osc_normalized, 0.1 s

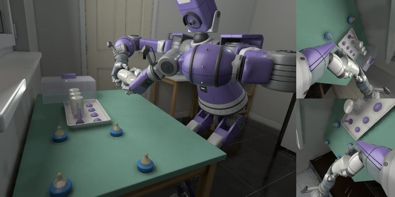R 486 -27 1000, -1 100 0, 42 0 -91, 43, tips 15 16 124, 24 74 125, 6 75 126, -10 41 59. L 485 32 1001, 1 -100 0, -43 0 90, 44, tips 15 -16 124, 24 -74 125, 7 -76 125, -10 -43 56. Base. Camera 750 676 1142, -46 -83 -30, -88 47 7

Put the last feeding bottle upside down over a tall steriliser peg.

[0.000, 0.000, 0.000, 0.000, 0.000, 0.000, 0.40, -0.003, -0.017, 0.000, -0.001, 0.011, 0.001, 0.000, 0.006, 0.000, 0.000, 0.007, -0.009, 0.000, 0.000, 0.000, 0.000, 0.000, 0.000, 0.11, -0.002, 0.066, 0.009, 0.003, -0.032, 0.009, 0.000, -0.035, 0.009, 0.000, 0.000, 0.000, 0.000, 0.000, 0.000]
